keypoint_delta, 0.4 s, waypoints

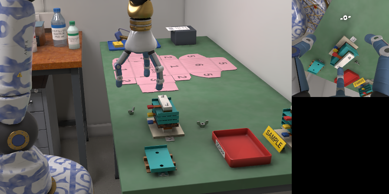R -19 378 1034, -1 100 0, 96 1 29, 115, tips 0 -66 147, 57 33 147, -56 33 147. Base. Camera 1362, -1 38 92, 100 2 0

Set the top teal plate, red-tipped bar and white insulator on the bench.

R531518452474500515527499485t500489499i509505499m490505499 B500500500
